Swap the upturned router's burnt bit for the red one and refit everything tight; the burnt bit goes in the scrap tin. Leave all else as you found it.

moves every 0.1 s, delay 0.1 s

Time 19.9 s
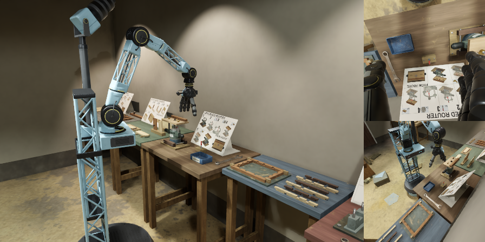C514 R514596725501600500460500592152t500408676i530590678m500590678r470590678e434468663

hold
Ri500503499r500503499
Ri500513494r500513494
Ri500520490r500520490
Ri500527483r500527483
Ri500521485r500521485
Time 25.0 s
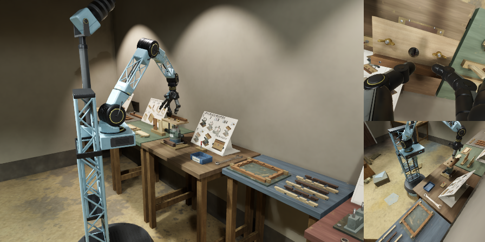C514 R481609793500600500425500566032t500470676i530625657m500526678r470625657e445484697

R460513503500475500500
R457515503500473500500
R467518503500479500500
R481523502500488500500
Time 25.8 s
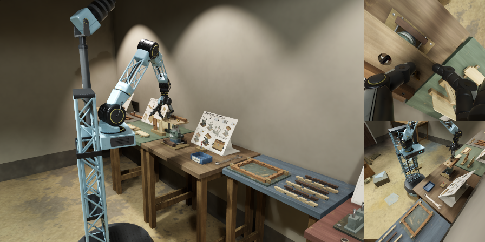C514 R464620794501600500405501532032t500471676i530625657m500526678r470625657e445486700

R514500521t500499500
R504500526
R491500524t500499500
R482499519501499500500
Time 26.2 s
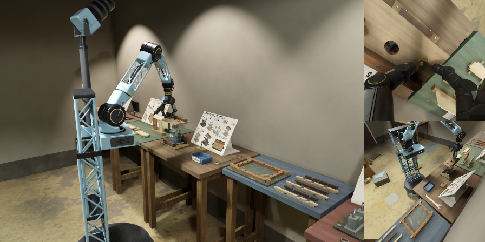C514 R471620801500600500405500532032t500471676i530625657m500526678r470625657e449490705

R476499509
R474499499t500502499
R477500487t500503499
R484500479t500504499
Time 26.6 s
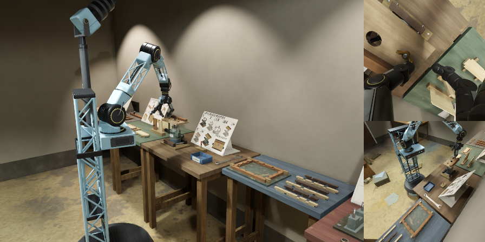C514 R463620805500600500405500531034t500469676i530625657m500526678r470625657e446490707

R495499475
R506499474
R516499480
R523500487
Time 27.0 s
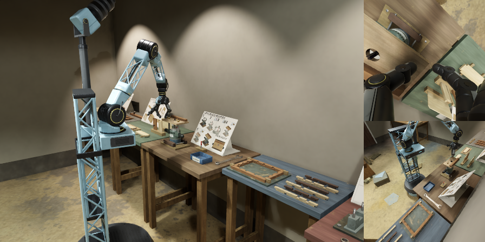C514 R459620797501600501405500531029t500474675i530625657m500526678r470625657e444485702

R526500498t500498501
R525501509t500497501
R518500518t500496502
R509500524t500495502
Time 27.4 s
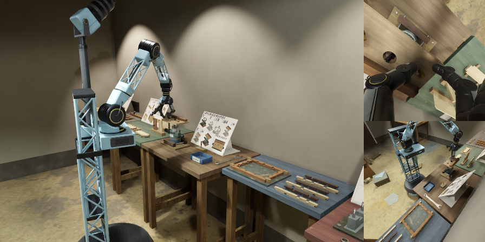C514 R468620795500600501405500531028t500475675i530625657m500526678r470625657e447487700

R498500525
R487500523t500498500
R479500515
R474499505
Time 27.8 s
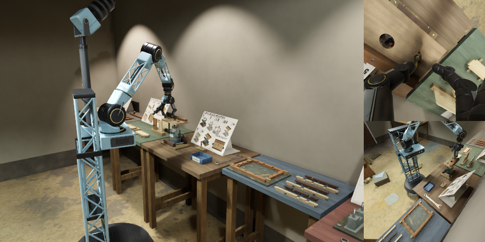C514 R469620804500600500405500531034t500468677i530625657m500526678r470625657e449491706

R475499493500500500500t500503499
R480499483t500504499
R490500477t500505499
R500499474t500504499
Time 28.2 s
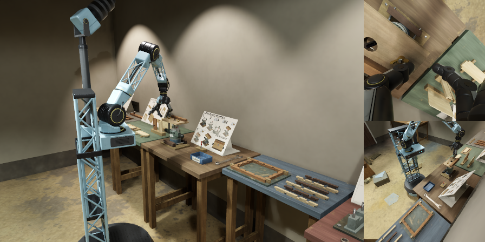C514 R460620803500600500405500531034t500468677i530625657m500526678r470625657e445488706

R511500476t500503499
R520500482
R525500493t500499500
R526500504t500497501
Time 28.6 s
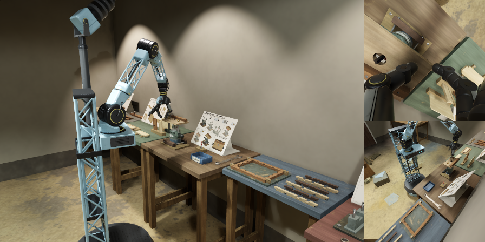C514 R461620795500600500405500531028t500474675i530625657m500526678r470625657e445485700

R521500514t500496501
R514500522t500495501
R504500525t500495501
R493500525
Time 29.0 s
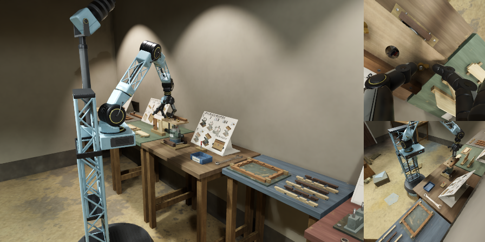C514 R470620798500600500405500532030t500473675i530625657m500526678r470625657e449489702

R483499519
R476499510
R474499499t500502500
R476500488t500503500
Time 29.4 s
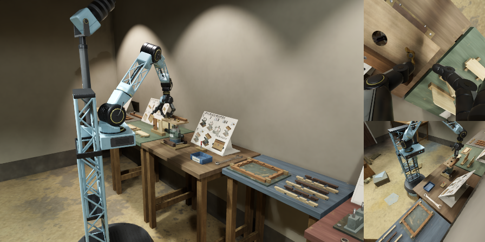C514 R465620805500600500405500532035t500467676i530625657m500526678r470625657e448491707

R484500480t500504500
R494499475t500505499
R506499475
R516499478
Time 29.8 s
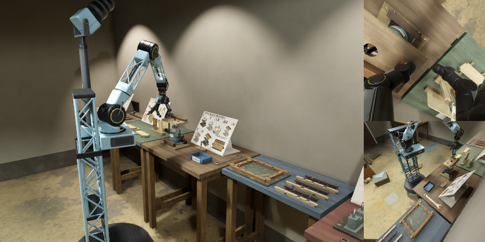C514 R458619799501600500405500531031t500471676i530625657m500526678r470625657e444486703

R523500487
R526501497t500498501
R524501509t500497501
R519500518t500496501
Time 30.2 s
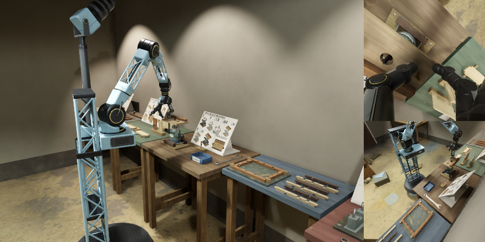C514 R466619794500600500405500531028t500475675i530625657m500526678r470625657e446485699

R509500524t500496501
R498500526t500496501
R487500522
R478499515
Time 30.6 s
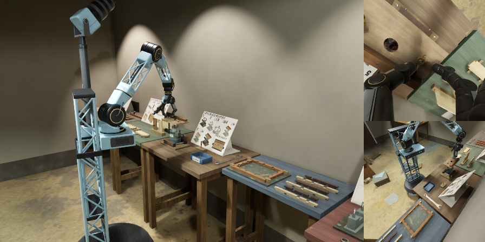C514 R470619802500600500405500532033t500470676i530625657m500526678r470625657e450490705

R475499504
R474499494t500503499
R480500484t500504499
R488500476
